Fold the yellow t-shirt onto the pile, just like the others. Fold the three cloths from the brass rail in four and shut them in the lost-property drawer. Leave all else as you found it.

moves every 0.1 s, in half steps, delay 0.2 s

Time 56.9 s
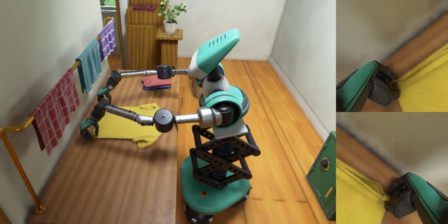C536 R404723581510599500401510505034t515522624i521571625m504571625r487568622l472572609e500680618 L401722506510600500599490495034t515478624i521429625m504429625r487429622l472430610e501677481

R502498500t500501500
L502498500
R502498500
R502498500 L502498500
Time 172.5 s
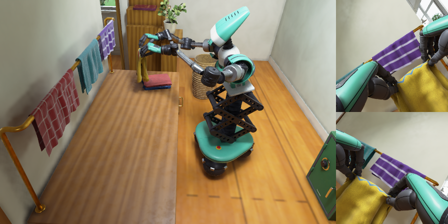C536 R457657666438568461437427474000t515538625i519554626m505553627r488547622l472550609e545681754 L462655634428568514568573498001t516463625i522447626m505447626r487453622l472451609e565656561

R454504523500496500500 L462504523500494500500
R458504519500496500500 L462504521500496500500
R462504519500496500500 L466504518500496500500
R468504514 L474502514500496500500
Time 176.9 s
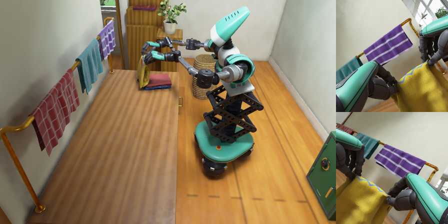C536 R464677678441569458438428470000t515538625i519554626m505553627r488547622l472550609e559687768 L471675647428569510570572502001t516463625i522447626m505447626r487453622l472451609e561664565

R530526508 L530528508
R530528508 L530526508e502508496
R530526508 L530526508e502506498
R530528508 L530526508e502508498
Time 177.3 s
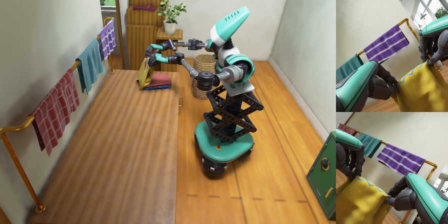C536 R470682680441569458438428470000t515538625i519554626m505553627r488547622l472550609e564689772 L477681648428569510570572502001t516463625i522447626m505447626r487453622l472451609e561666564

R530526508 L530528508e502512496
R530528508 L530528508e500514498
R528528506 L530526508e500512500
R528526508 L530526510
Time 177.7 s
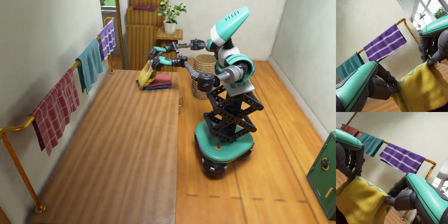C536 R476688681441569458438428470000t515538625i519554626m505553627r488547622l472550609e570690775 L483687650428569510569572502001t516463625i522447626m505447626r487453622l472451609e562669564

R530526508500498498500 L530526510500500498500
R532528508 L530526508
R530528508502500498500 L530526508
R528526508 L530528508
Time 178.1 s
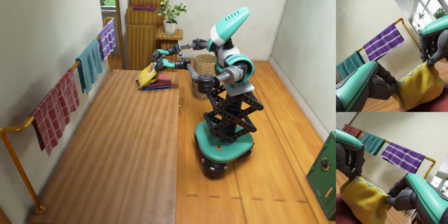C536 R482694683441569458437428470000t515538625i519554626m505553627r488547622l472550609e575690779 L489692651429569510570571502001t516463625i522447626m505447626r487453622l472451609e562671564

R526526506 L528526508500500498500
R524524506 L526522506e498506502
R522520504 L520518506e498502502
R516512504500500498500 L514512504
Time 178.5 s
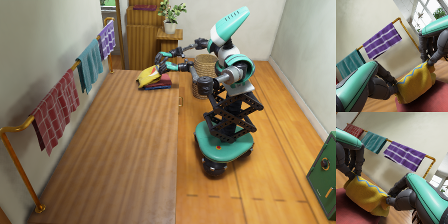C536 R488699684442570458437429469000t515538625i519554626m505553627r488547622l472550609e580690781 L495698653429570510571571502001t516463625i522447626m505447626r487453622l472451609e562674564

R508506502 L508508502
L504502500
hold
hold
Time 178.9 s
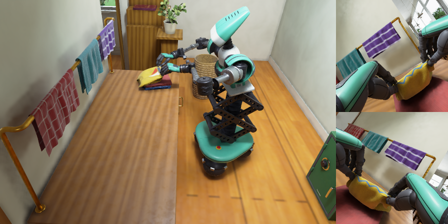C536 R490701684442570458436429469000t515538625i519554626m505553627r488547622l472550609e582690782 L497699653429570510571571502001t516463625i522447626m505447626r487453622l472451609e561675564

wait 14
R506502500 L504502500
R510506500 L508506500
R514510502 L514510500
R516512502 L516512502
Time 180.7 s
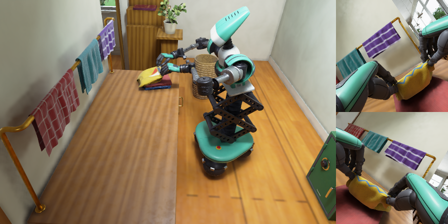C536 R490701684442570458436429469000t515538625i519554626m505553627r488547622l472550609e582689782 L497700653429570510571571502001t516463625i522447626m505447626r487453622l472451609e561675564

R518514502e510490506 L518514502
R520514500 L520514504
R520516502 L522516502
R520516502 L522516502
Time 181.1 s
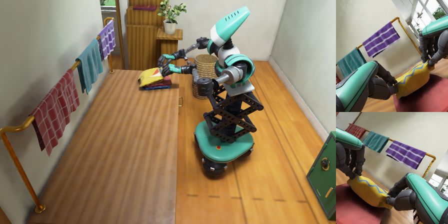C536 R494704685442570458436429469000t515538625i519554626m505553627r488547622l472550609e584688783 L500702653429570510571571502001t516463625i522447626m505447626r487453622l472451609e562677564

R520516502 L520516502
R520516502 L520516502
R520516502 L520516504e498504504
R518516504 L520516504
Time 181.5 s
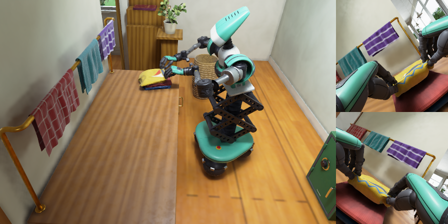C536 R498707685442570458436429469000t515538625i519554626m505553627r488547622l472550609e587687784 L504706654429570510571571502001t516463625i522447626m505447626r487453622l472451609e562679564

R518516504 L518514504
R520518504 L520516504
R518516504 L518516504
R516514504 L516514504
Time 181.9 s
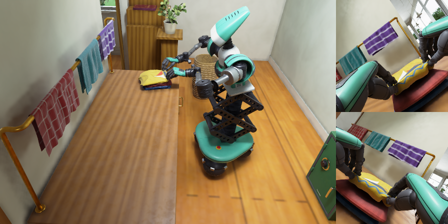C536 R501711685442570458436429470000t515538625i519554626m505553627r488547622l472550609e589686785 L508709654429570510571571502001t516463625i522447626m505447626r487453622l472451609e562681565

R514512504 L512512504
R510508504 L510510504
R506504502
hold
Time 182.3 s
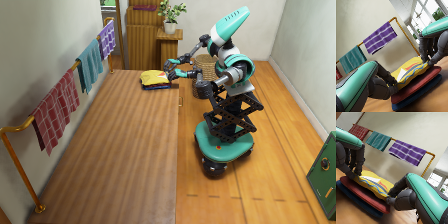C536 R505714686442570458436429470000t515538625i519554626m505553627r488547622l472550609e591684786 L511712655429570510570571502001t516463625i522447626m505447626r487453622l472451609e561683566

L502500500
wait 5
R500498500t503533484 L500500500
R498498500t502523490i501489495m499495496r499506500l499505501 L498498500t502477490i499510496m499504496r499494500l499494501
R498496498t500501497i502505499m499508498r499514501l498513502 Lt500498497i499495499m499491499r499485500l498487501
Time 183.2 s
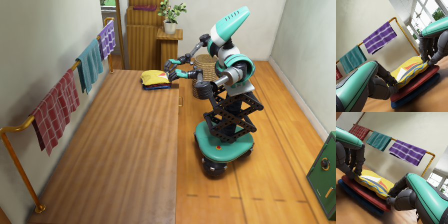C536 R505714686442570458436429469000t515538625i519554626m505553627r488547622l472550609e591684786 L512712655429570510570571502001t516463625i522447626m505447626r487453622l472451609e561683566

R498496498t499486499i501515499m499514499r499522500l500518501 L498498500t499514499i499489498m500485499r500478500l499480501
R498496498t499482500i500516499m500513499r500517500l502518499 L498496500t499517500i499484499m500485500l501482499
Rt500484500i500513499m500512499r501510499l502511499 L496496500t499516500i500485499m500490500r501490499
R498498500t500492500i500505500m500506500r501504499l501506499 L496496500t500509500i500492500m500496500
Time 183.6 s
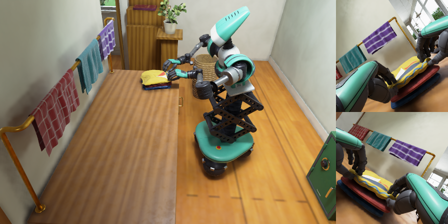C536 R504713686442570458436429469022t515529624i521567625m504566625r487567622l472568610e591684786 L511712655429570510571571502022t515471624i521436625m504433625r487432622l471431610e561683566

R498498500t500493500i500501500 Lt500506500i500498500
R496498498t500494501r500501500 L498496500t500500501
R498498498i500499500 L498496500t500498500i500501500
R498498500t499495501 L498496500t500497500
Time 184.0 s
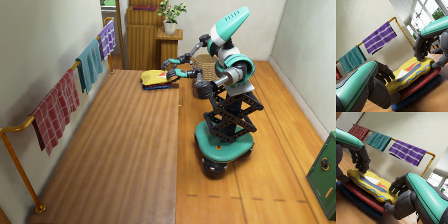C536 R504713686442570458436430469033t515523623i521572625m504572625r487571621l472574609e590685786 L511711655429570510571571502037t515480624i521428625m504429625r487429621l472427609e561683566

R498498500 L496496498t500498500
hold
hold
Rt499498501
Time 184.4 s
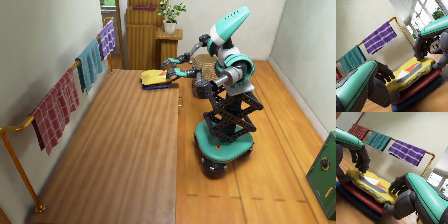C536 R504712686442570458436430469035t515521624i521571625m504572625r487572622l472574609e590685786 L510711655429570510571571502034t515477624i521429625m504429625r487429621l472427609e562682566

hold
Rt499499501
hold
Rt499499500 L502500500
R502500502504500496500 L506500500500500494500e498492500
R506498506506500492500 L512498498500500488500e500488496
R512494510508500484500 L516492496502500482500e502486492
R514490512510500480500t499499500 L518490496502500478500
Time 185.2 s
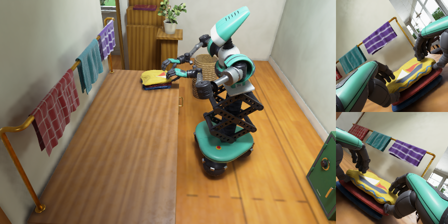C536 R504712686444572460435431468034t515522625i521571625m504572625r487572622l472574609e590682786 L511711655431572510572569502034t515477624i521429625m504429625r487429621l472427609e561681566

R510486510512500478500t500501499 L512488496502500474500
R504480506512500478500 L506482498500500474500
R500466502510500480500t501501500 L500466498500500478500
R500454500508500482500 L498452500500500482500
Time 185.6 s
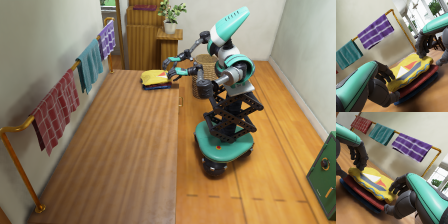C536 R506711688454582465426443464035t514522624i521571625m504572625r487572622l472574609e590676787 L514709654444582511582556503034t515477624i521429625m504429625r487429621l472427609e562679564

R500448498506500486500 L498446500502500486500e498466500
R500448498504500490500 L498448500502500490500
R498450498 L496450500
R496454498 L494454498
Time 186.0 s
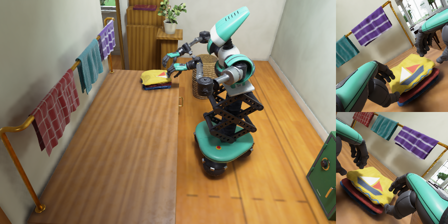C536 R506702689464588469420454461034t515522625i521571625m504572625r487572622l472574609e587677786 L514700654454588511589546503034t515477624i521429625m504429625r487429621l472427609e562673564

R490454496498500502500 L490454498500500502500
R486456496498500504500 L484454496498500504500
R482456496 L482456496498500504500e500476500
R480456494498500504500 L480458494500500504500e502478498
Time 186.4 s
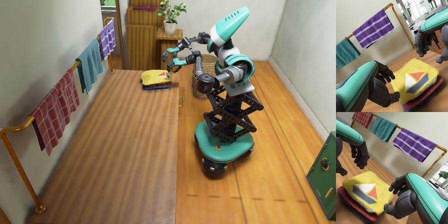C536 R505693688464588469420454461034t515522625i521571625m504572625r487572622l472574609e583680785 L513691654454588511589546503034t515477624i521429625m504429625r487429621l472427609e561669564

R476456494 L476458492500500504500e504480496
R474458492498500504500 L474458492500500504500
R474460492 L472458492500500504500
R474466492498500502500 L474466494500500504500
